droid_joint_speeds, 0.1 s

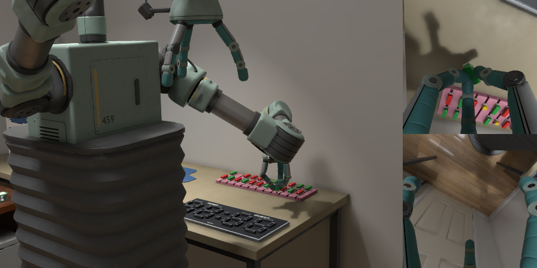R joints 119 23 -78 103 -106 133 129, 381 -65 507, 0 0 -100, 0 100 0, 142, tips 0 -82 147, 71 41 147, -71 41 147. L joints 55 21 104 105 -17 -121 -40, 163 611 74, 0 0 -100, -70 -72 0, 5, tips 0 15 145, 5 -7 143, -5 -7 144. Torso joints 457. Base. Camera 948 -781 590, -60 77 -21, 79 61 -3

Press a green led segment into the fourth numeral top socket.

[0.00, 0.00, 0.00, 0.00, 0.00, 0.00, 0.00, 0.00, 0.000, 0.000, 0.000, 0.000, 0.000, 0.000, 0.000, 0.000, 0.000, 0.37, -0.63, 0.19, 0.67, -0.27, 0.41, 0.82, 0.68, 0.000, 0.000, 0.000, 0.000, 0.000, 0.000, 0.000, 0.000, 0.000, 0.000, 0.000, 0.000, 0.00]
